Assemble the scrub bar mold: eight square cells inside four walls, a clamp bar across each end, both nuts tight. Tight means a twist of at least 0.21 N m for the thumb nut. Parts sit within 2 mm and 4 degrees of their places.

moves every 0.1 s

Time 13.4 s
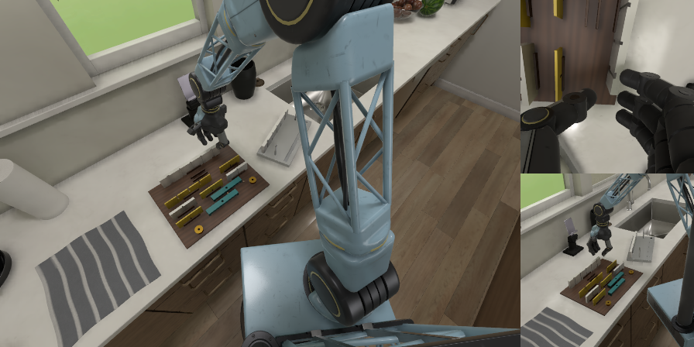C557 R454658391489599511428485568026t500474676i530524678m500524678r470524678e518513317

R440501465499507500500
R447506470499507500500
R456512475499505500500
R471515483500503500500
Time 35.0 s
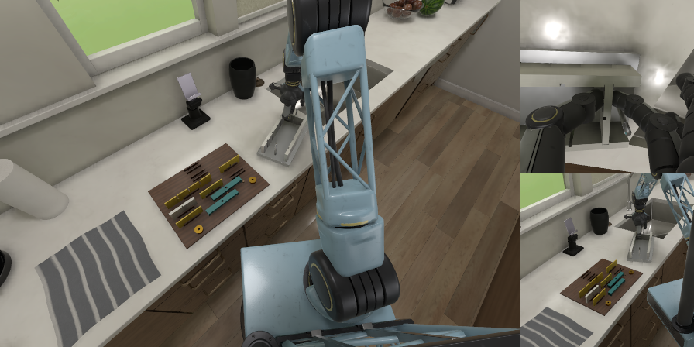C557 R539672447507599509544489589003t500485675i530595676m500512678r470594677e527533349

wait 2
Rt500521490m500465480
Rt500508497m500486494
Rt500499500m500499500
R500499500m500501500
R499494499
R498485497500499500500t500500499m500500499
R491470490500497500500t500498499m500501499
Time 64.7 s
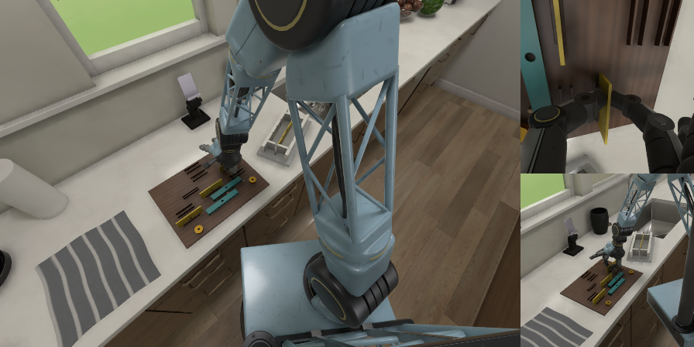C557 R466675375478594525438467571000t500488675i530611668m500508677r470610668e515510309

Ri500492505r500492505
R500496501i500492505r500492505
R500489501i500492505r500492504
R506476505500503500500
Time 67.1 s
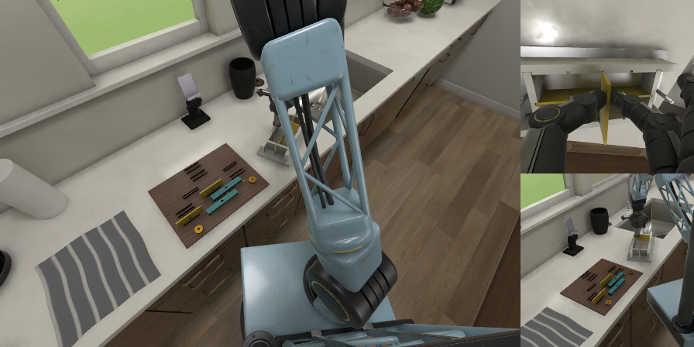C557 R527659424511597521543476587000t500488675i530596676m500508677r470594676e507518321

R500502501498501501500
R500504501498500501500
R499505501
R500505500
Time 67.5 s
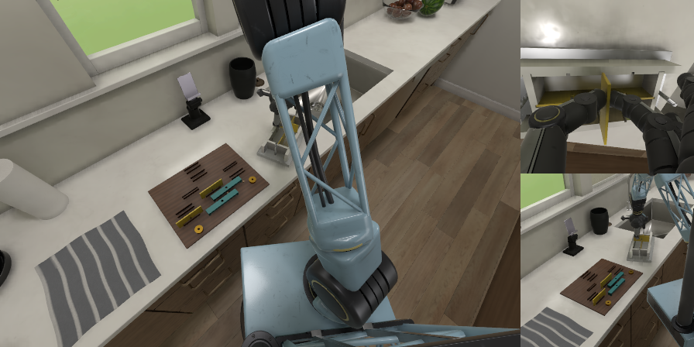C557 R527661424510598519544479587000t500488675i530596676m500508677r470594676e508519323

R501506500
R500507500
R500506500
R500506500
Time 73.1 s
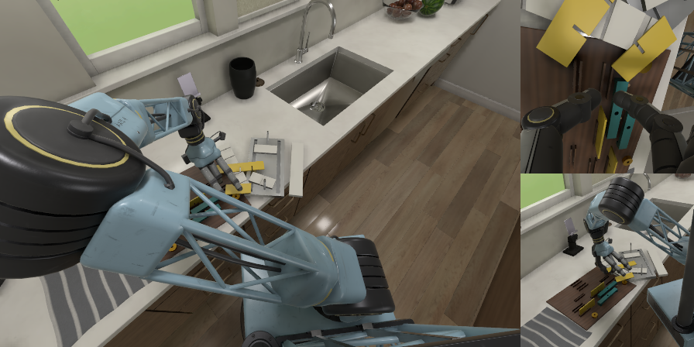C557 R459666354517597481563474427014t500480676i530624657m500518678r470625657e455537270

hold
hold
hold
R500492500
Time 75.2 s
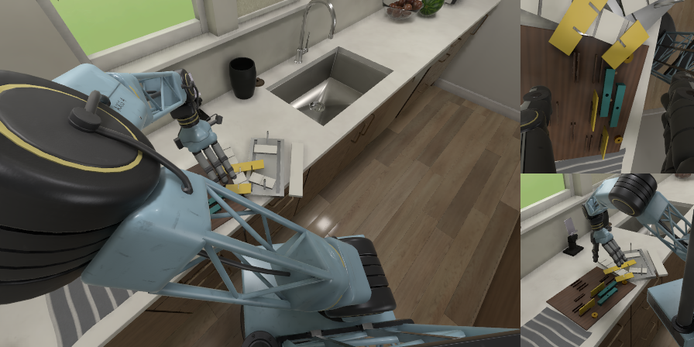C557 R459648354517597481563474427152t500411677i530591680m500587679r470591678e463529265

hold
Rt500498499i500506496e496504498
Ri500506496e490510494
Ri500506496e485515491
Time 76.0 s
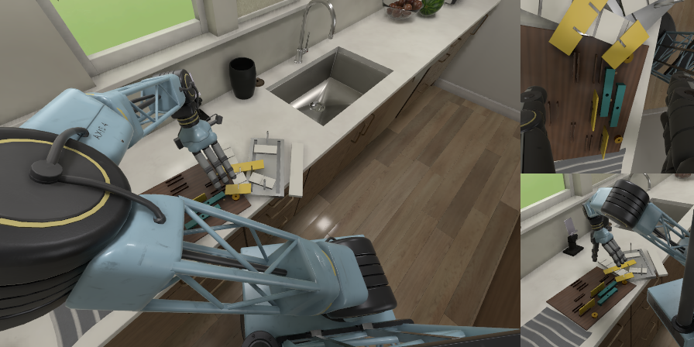C557 R459648354517597481563474427152t500408676i530590680m500590678r470591678e454538260

R501501500i500506496e484520493
Ri500506496e484520493
Ri500506496e484521494
Ri500506496e484522494
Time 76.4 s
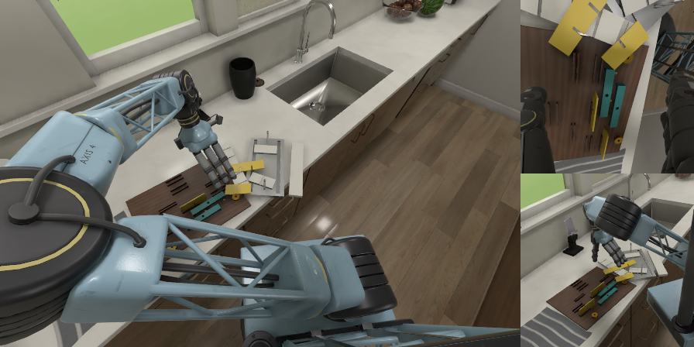C557 R459648354517597481563474427152t500408676i530590680m500590678r470591678e448546257

Ri500506496e485523495
R501500500t500502500i500498498m500497500r500497500e488519496
R503500501500500501500t500506500i500495498m500494500r500494500e494509498
R508499501501499502500t500509500i500491498m500491500r500491500e501497498
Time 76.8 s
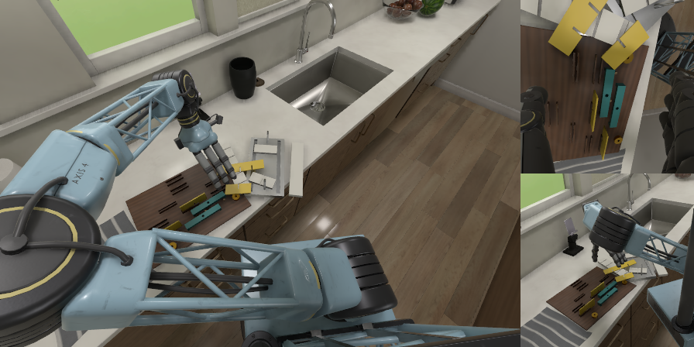C557 R460647354517597481564475427152t500410676i530586681m500587678r470587678e443553256

R517498503503496505500t500511500i500492498m500490500r500490500e509487497
R526496503505493508500t500510500i500493499m500490500r500489500e516478495
R535495505507491511500t500508499i500492499m500489499r500489499e523470495
R540495505508490512500t500507499i500491499m500489499r500489499
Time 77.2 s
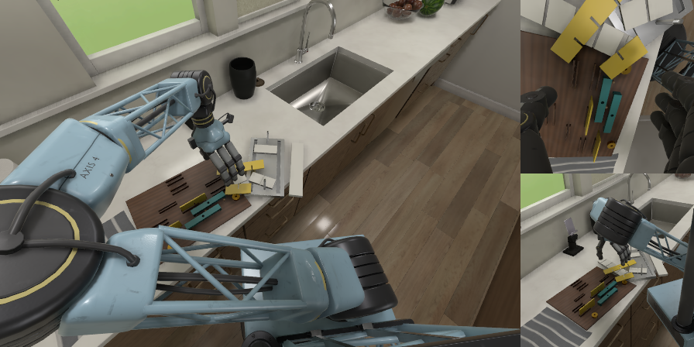C557 R469647356508599488572486432129t500422677i530576679m500574678r470574678e449545254

R542495506509490512500t500506499i500490499m500490499r500489499
R542495506509490512500t500506500i500489500m500490500r500489500
R542495506509490512500t500507500i500489500m500489501r500489501
R542495506509489512500t500508500i500488501m500488501r500489501
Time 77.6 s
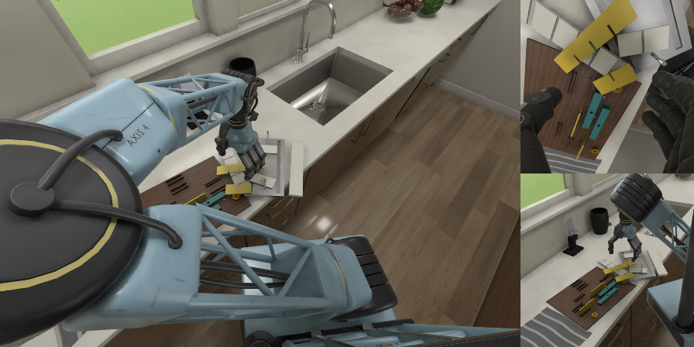C557 R485645358491600500581507442110t500428676i530563678m500562678r470561678e464528256

R541496506509489512500t500509500i500488500m500488500r500488500e549460516
R541496506509490512500t500510500i500488500m500489500r500488500e548465519
R542498505508491512500t500510500i500489500m500489500r500488500e538475523
R541499503507491512500t500510500i500489500m500489500r500489500e527485528
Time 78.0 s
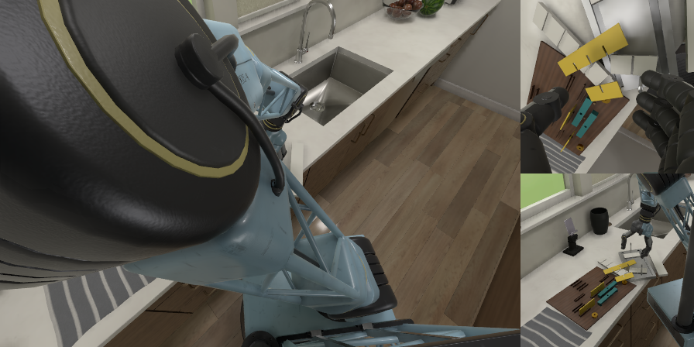C557 R501644360473596509586528457087t500438676i530549678m500548678r470547678e484514264

R536501502506492511500t500510500i500489500m500488500r500489500e519491530
R532502502506494510500t500510500i500488500m500488500r500488500e521491532
R529503501505495509500t500510500i500488500m500488500r500488500e531487530
R524503500503496508500t500511500i500489500m500494500r500495500e536487526
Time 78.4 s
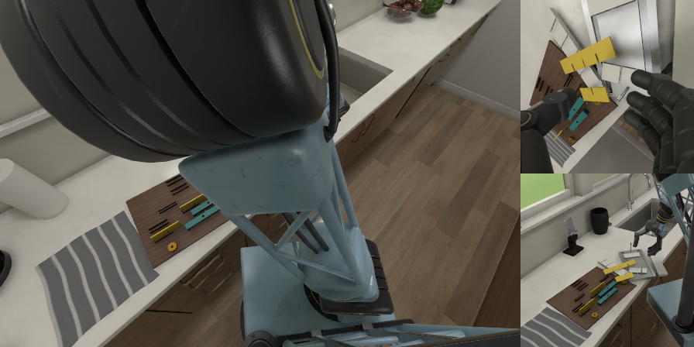C557 R515645361458590514584544468062t500449676i530536678m500534678r470534678e495509277

R520503499502497507500t500512500i500495500m500495500r500495500
R518503499502497506500t500512500i500496500m500497500
R517503499502497506500t500512500e521496522
R518503499502497506500t500502500e511501525
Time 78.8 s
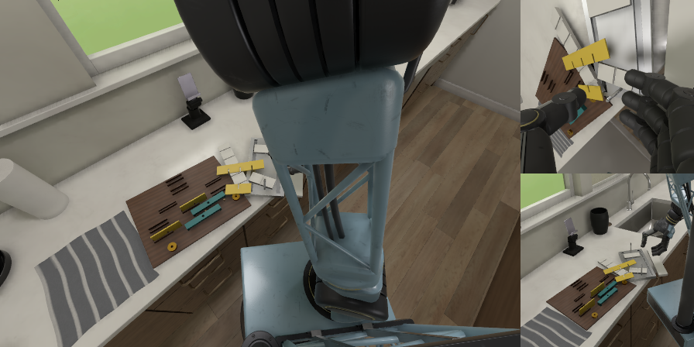C557 R522646360448584515580554474044t500462676i530530678m500529678r470529678e507505286

R517504499502498505500t500509498i500494499m500494499r500494499e505504528
R516505498501498505500t500503500i500499500m500499500r500499500e503506530
R517505498501498506500t500503500e502508533
R517505498501498506500t500502500i500502500m500503500r500503500e502511535
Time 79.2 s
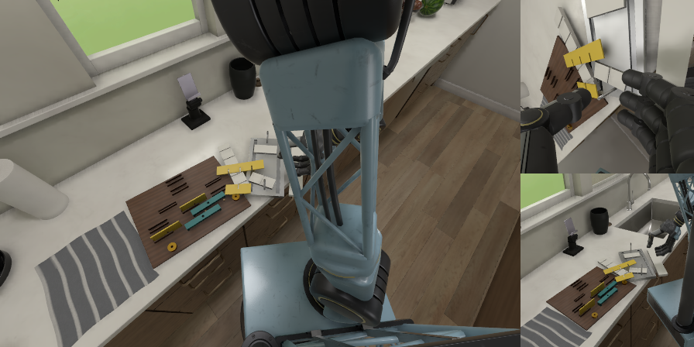C557 R528647359441580515576560478037t500467676i530527678m500527678r470527678e509507298

R516505498502498506500t500502500m500502500r500502500e502512536
R517505498502497506500m500501500e502515540
R518506498501497507500t500502500e504518544
R520506498501497507500e506521547
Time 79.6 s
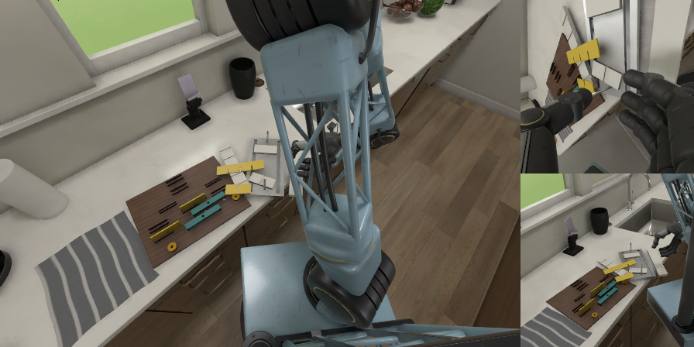C557 R535649358434574515572567482037t500468676i530528678m500529678r470528678e511513313

R520507497501498507500e508522547
R520507497502498508500e511524548
R521508497502497509500e515529552
R524508496502497509500e519533554
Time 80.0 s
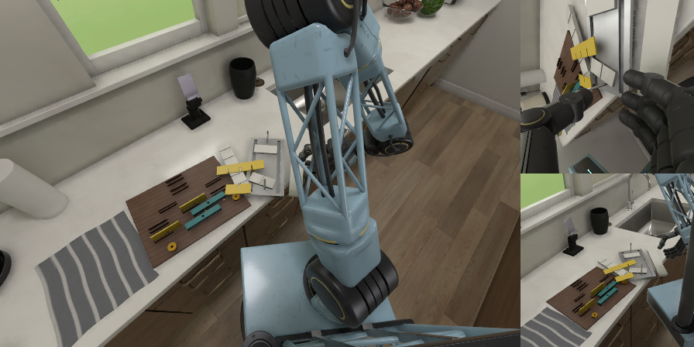C557 R543652357426566515564575486036t500469676i530528678m500529678r470528678e515523333

R525508496502497509500e527531550
R525508496502497510500e536528544
R526509496502497510500
R523508497502497509500
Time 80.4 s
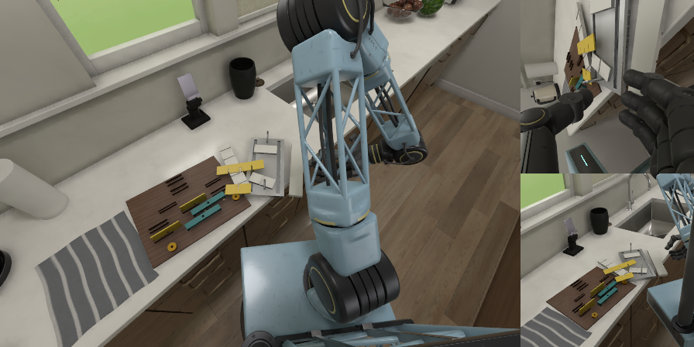C557 R553655355417555513554584491036t500469676i530528678m500529678r470529678e529535351

R515505497501498506500e531510515
R507502499e519501503
R503500499500499501500e509497499
R501500500
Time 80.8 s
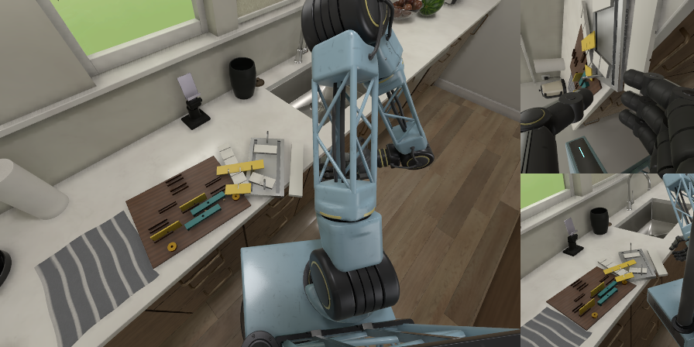C557 R557656355414550512549587493036t500469676i530528678m500529678r470529678e538537355

hold
hold
R500502500e505498499
R500505500500500501500e512498499
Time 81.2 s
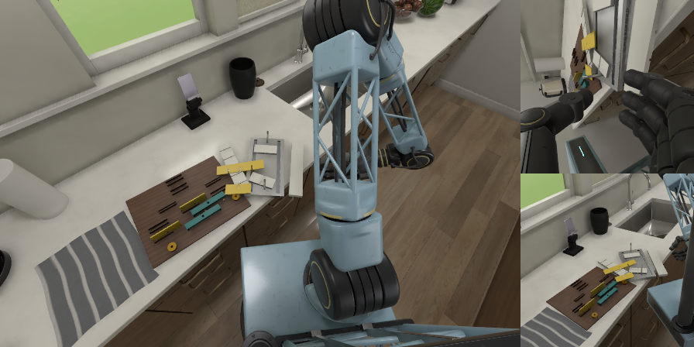C557 R557656355414550512549587493036t500469676i530528678m500529678r470529678e539537355

R500513500501500505500e526505506
R501522500501500508500e538516515
R502531500501501510500
R502536500501501512500
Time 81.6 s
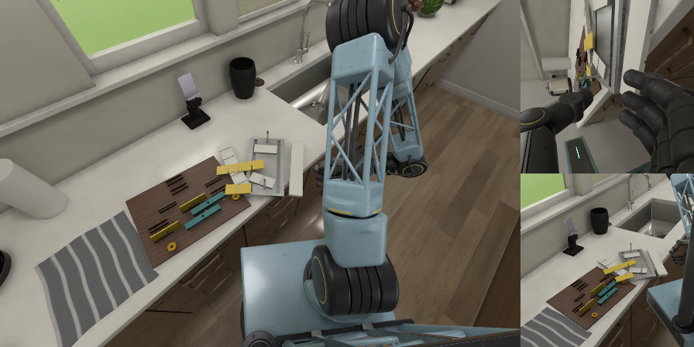C557 R557664355410541512541591494036t500469676i530528678m500529678r470529678e552543360

R500539499502500513500
R500539500502500513500
R501534499502500512500e540548521
R500528499501501510500e541534510
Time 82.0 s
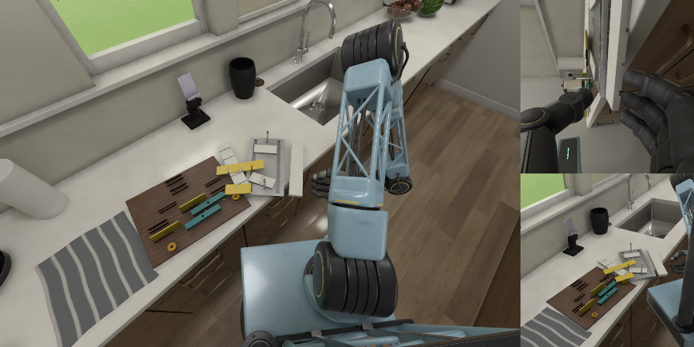C557 R557679354404523513523597497036t500469676i530528678m500529678r470529678e569565372

R501518500501501506500e534515501
R501509500e522504497
R500502500500500500500e509498497
hold
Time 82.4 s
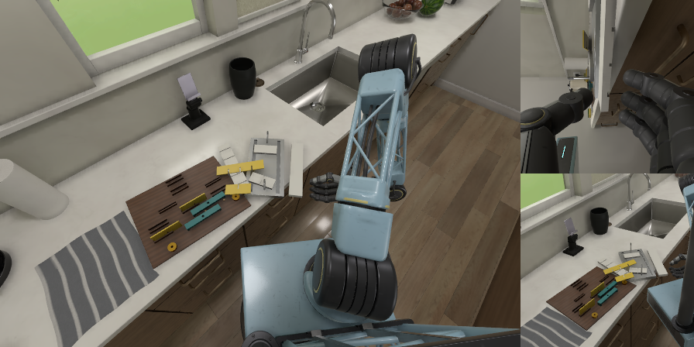C557 R557684355402517514517599498036t500469676i530528678m500529678r470529678e579570372

R500500500
hold
hold
R497500500e502498498
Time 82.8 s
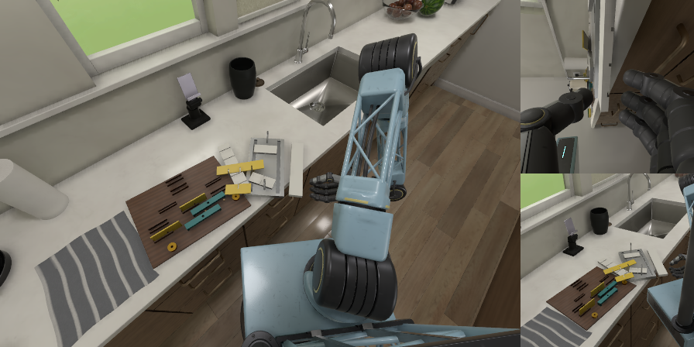C557 R557684355402517513517598497036t500469676i530528678m500529678r470529678e579569372

R494500500e506493495
R489500501500499500500e510489492
R486501502e512487490
R483501502e511487490
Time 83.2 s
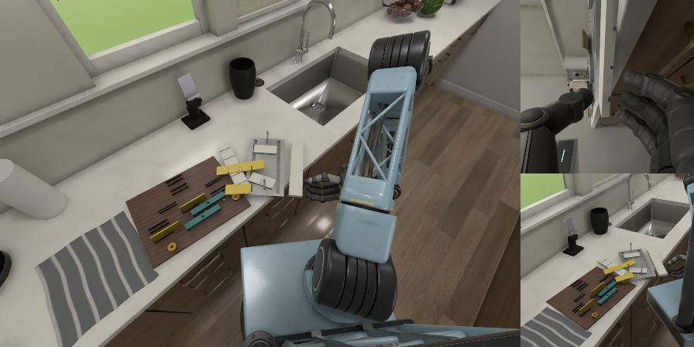C557 R552685355402517512517599498036t500469676i530528678m500529678r470529678e582566369

R484501501500499499500e503492494
R487500501e497494498
R491501501
hold
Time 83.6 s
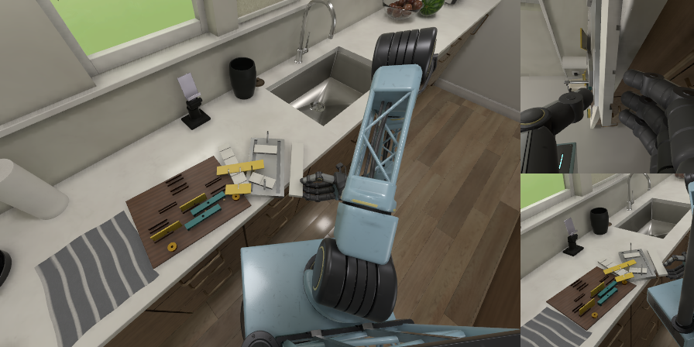C557 R548685355402518512518598498036t500469676i530528678m500529678r470529678e583563368

R499500500
hold
R499500500
hold
R498500500
R497500500
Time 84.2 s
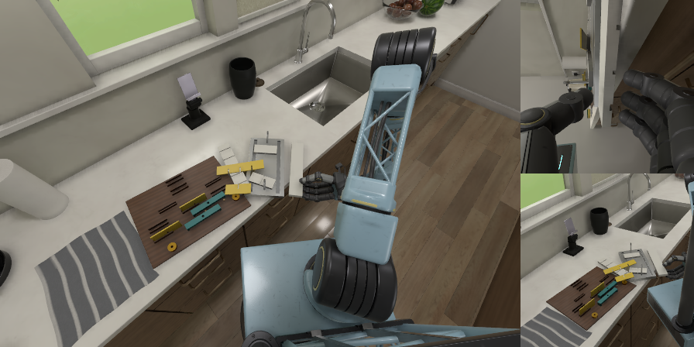C557 R547685356402518512518598498036t500469676i530528678m500529678r470529678e582563368

R495501500
R494501500
R494501501
R494501501
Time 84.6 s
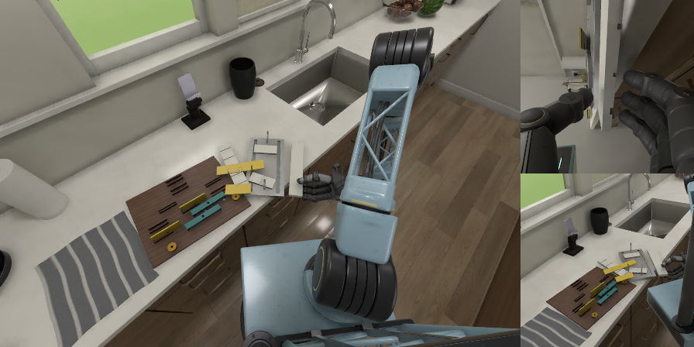C557 R545685356402518511518598498036t500469676i530528678m500529678r470529678e581564368

R494501501
R495501500
R497500500
hold
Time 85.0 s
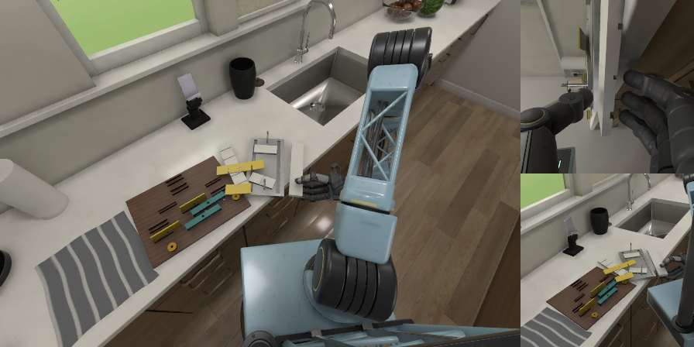C557 R543686356402518512518598498036t500469676i530528678m500529678r470529678e581564369

hold
Rm500499500
Rt500504500i500496500m500496500r500496500
Rt500505500i500495500m500495500r500495500
Rm500495500
Rt500505500i500495500m500495500r500495500
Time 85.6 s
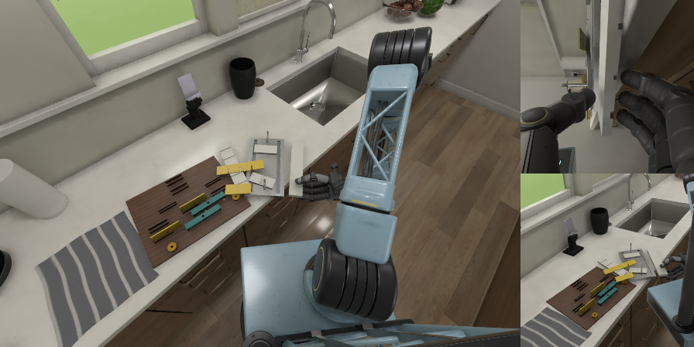C557 R543686356402518512518598498028t500473676i530524678m500524678r470525678e580563369

Rt500505500i500495500m500495500r500495500
Rt500505500m500495500r500495500
Rt500505500i500495500m500495500r500495500
Rt500505500i500495500m500495500r500495500
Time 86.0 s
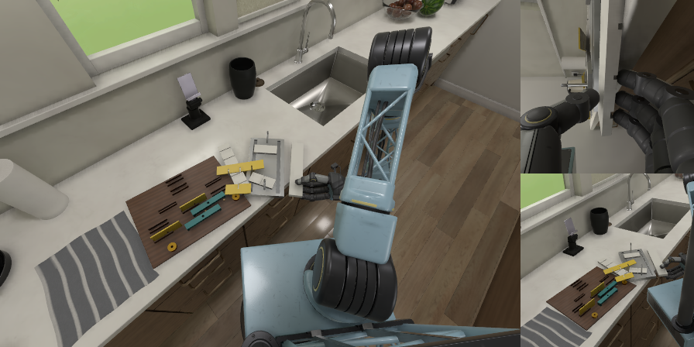C557 R543686356402518512518598498017t500478676i530519678m500519678r470519678e581563369

Rt500505500i500495500m500495500r500495500
Rt500505500i500495500m500495500r500495500
Rt500499500i500499500m500499500r500495500
Rt500507497i500496498m500496498r500497498
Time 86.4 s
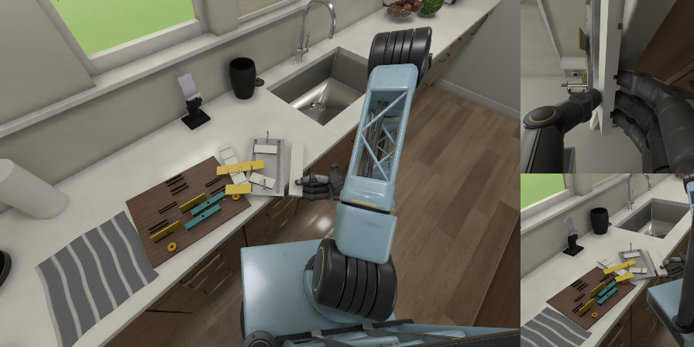C557 R543686356402518512518598498012t500480676i530516678m500516679r470515679e580564369

Rt500518492i500491496m500491496r500492496
Rt500528486i500486494m500486494r500487494
Rt500528486m500486494r500486494
Ri500486494m500485494
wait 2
R500497500
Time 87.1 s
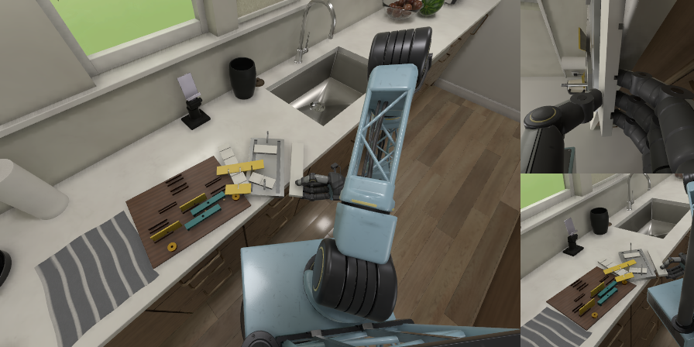C557 R543686356402518512518598498008t500483675i530515677m500515678r470515677e581564369

R500494500
R500489500
R500486500
R500484500
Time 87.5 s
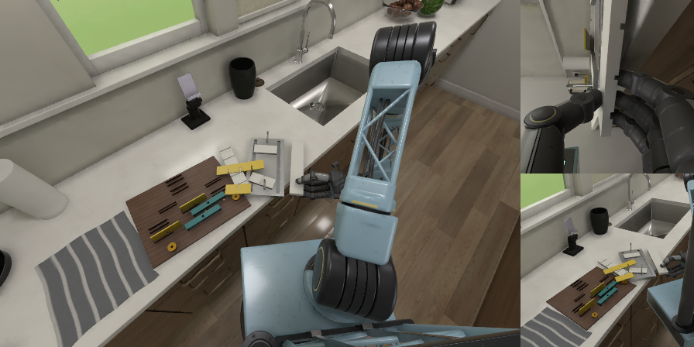C557 R543682356402518512518598497008t500483675i530515678m500515678r470514677e580560367

R500483500e493485492
R500483500
R500484500
R500487499
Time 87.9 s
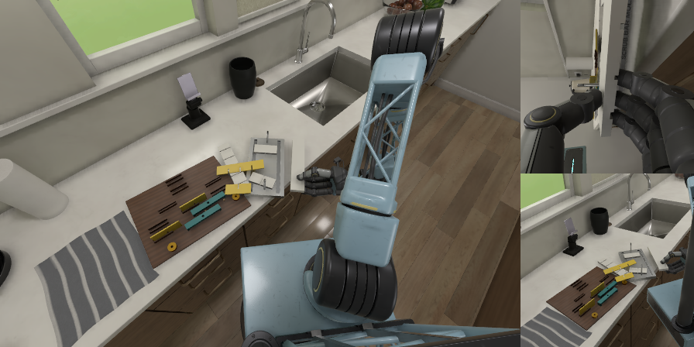C557 R543675356402518512518598497008t500483675i530515678m500515678r470514677e577553363

R500491499
R500495500
hold
hold
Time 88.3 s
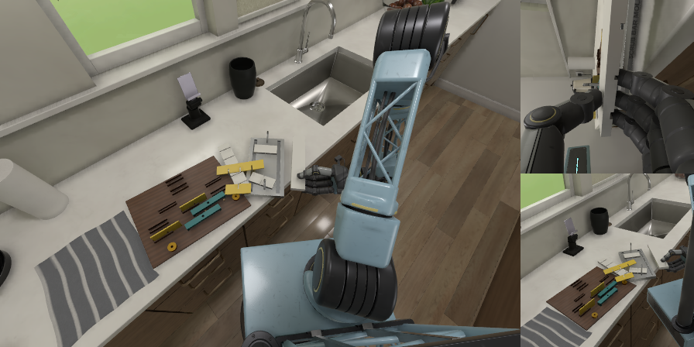C557 R543673356402518512518598497008t500483675i530515678m500515678r470514677e577551362

hold
R500498501501499499500
R502495502501499498500
R504486506500498494500
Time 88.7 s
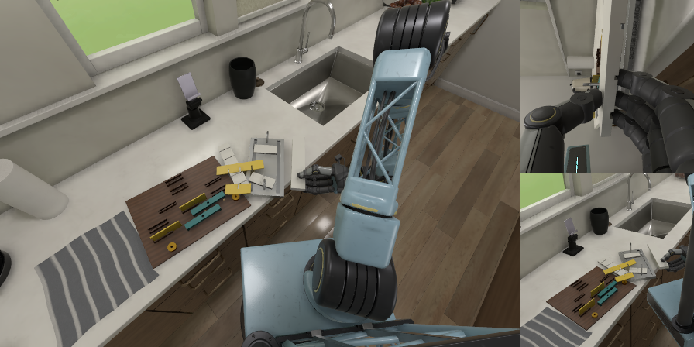C557 R543672356402519511519598498008t500483675i530515678m500515678r470514677e576549361

R507477509500498490500
R508470513500497486500i500484494r500487495
R509468514500496484500e465450459
R508468518501496483500e463453456
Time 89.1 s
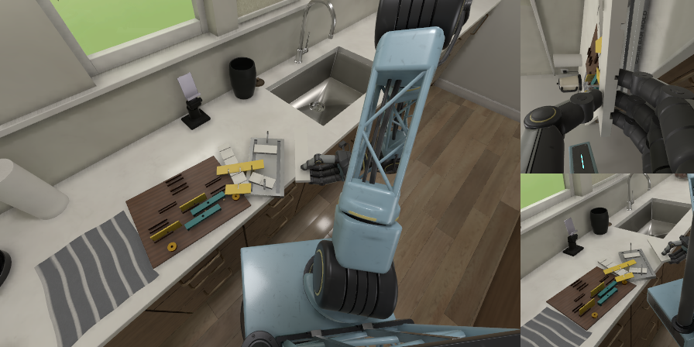C557 R547662361407536507536593498008t500483675i530516678m500515678r470514677e565531348

R506469519501495482500
R505473521502495481500
R503477522502494481500
R500482523503494482500
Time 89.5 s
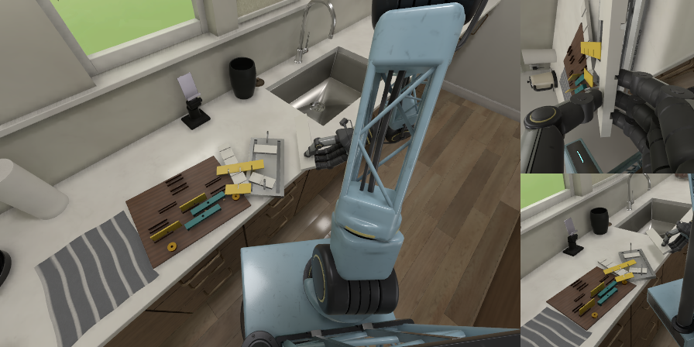C557 R550652369419559501559581502008t500483675i530515678m500515678r470514677e552516330

R497485524504493482500
R495488525505493482500
R494491526506493482500
R494493526506493482500
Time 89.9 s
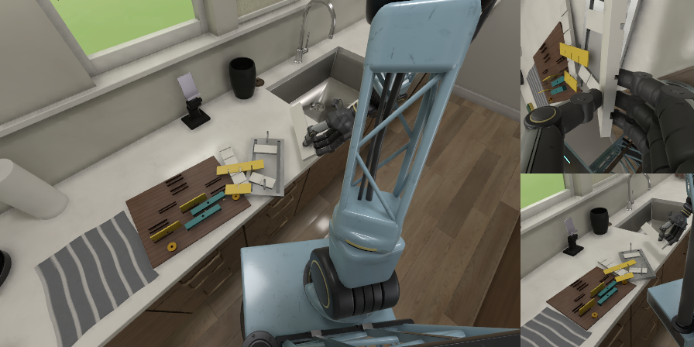C557 R549647379437577497576563513008t500483675i530515678m500515678r470514677e543510319

R494493525505493482500
R493494525505493482500
R493494525505493482500
R493494525506493482500e479498491
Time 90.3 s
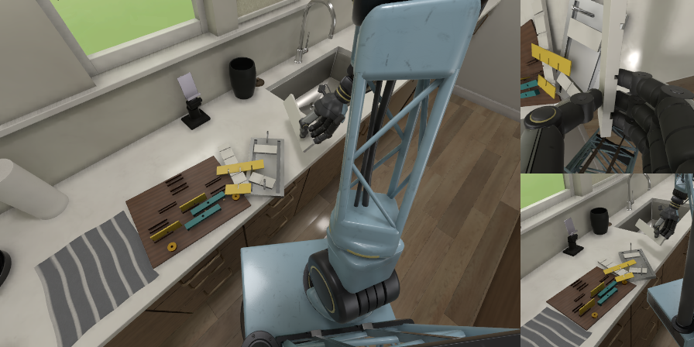C557 R547645389458591496588541524008t500483675i530515678m500514678r470514677e536507313

R493494525506493482500e478499493
R493494524505493482500e478501494
R493495524505493482500
R494496524505492483500
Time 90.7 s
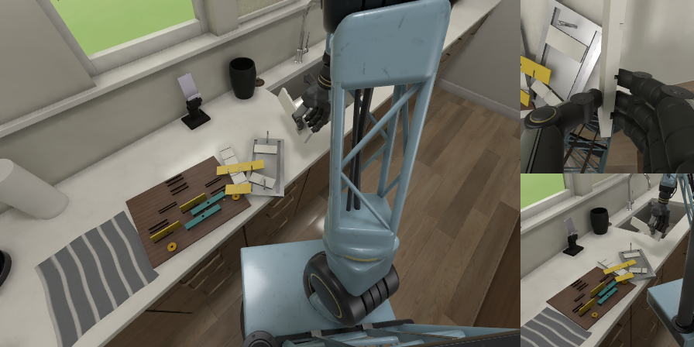C557 R545643400482598499592517535008t500483675i530515678m500514678r470514677e527508311

R493496524505492483500
R494498524505491485500
R493499523505489487500
R494501522504487489500
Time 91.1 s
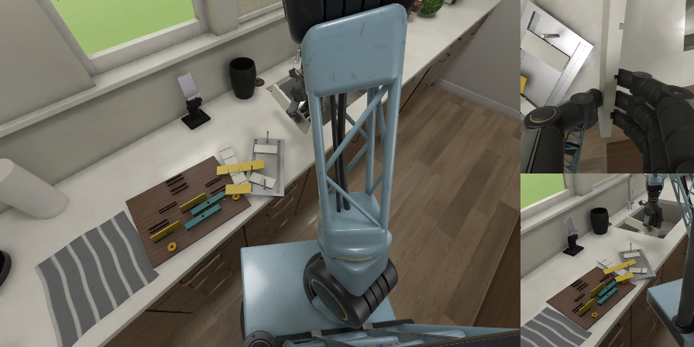C557 R543642410503600504588495548008t500483675i530515678m500514678r470514677e518510312

R494502521504486491500
R495504520503485494500
R495506519503484496500
R496507520502482498500
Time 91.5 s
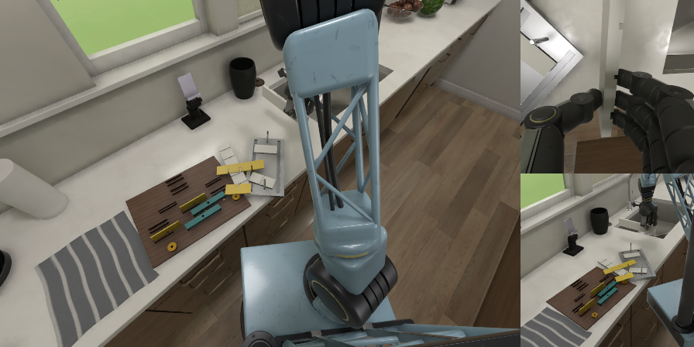C557 R541644418512599509575485565008t500483675i530515678m500514678r470514677e514513316

R495508519501481500500
R496508519501480500500
R496508519501480500500
R495508518501480501500
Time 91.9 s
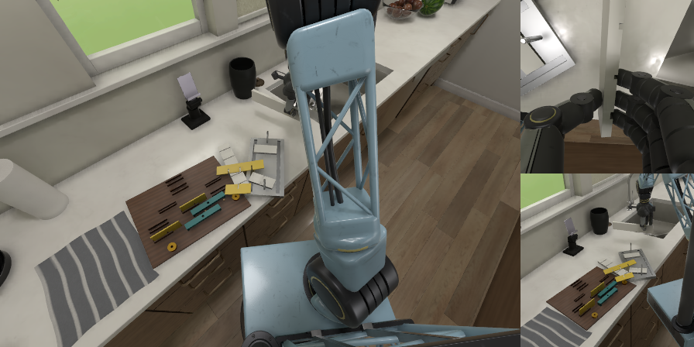C557 R539647427510599513554484583008t500483675i530515678m500514678r470514677e516516322

R495508519501481501500
R496509518501481501500
R495512517501482501500
R496516515501484501500
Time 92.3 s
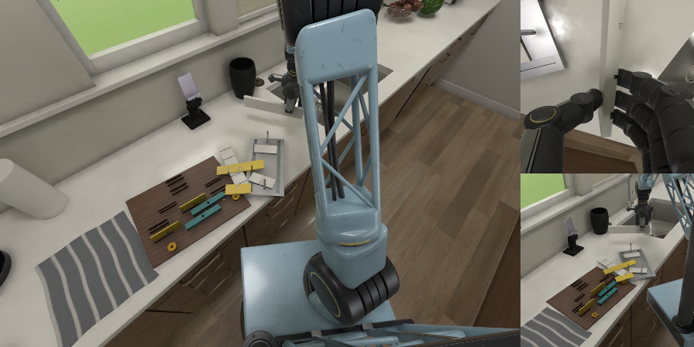C557 R537652434506599515530484594008t500483675i530515678m500514678r470514677e520519329

R497520513500486501500
R498524511500488501500i500484493r500488496
R498527510501490501500
R498528506501494500500
